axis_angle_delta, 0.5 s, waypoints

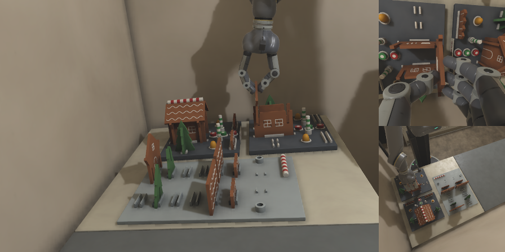R 525 -324 178, 18 -2 -98, 97 -14 18, 2, tips 0 -14 175, 30 10 178, 0 11 178, -30 12 178. Base. Camera 650 856 446, 9 -95 -30, -99 -5 -13

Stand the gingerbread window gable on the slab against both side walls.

position: 0.0 0.0 -1.3; rotation: 0.40 0.92 0.00 0.5; gripper: 0.0; thumb: 0.0 1.0 -0.4; index: 0.0 -0.5 -0.2; middle: 0.0 -0.6 -0.2; ring: 0.0 -0.5 -0.2
base: 0.0 0.0 0.0
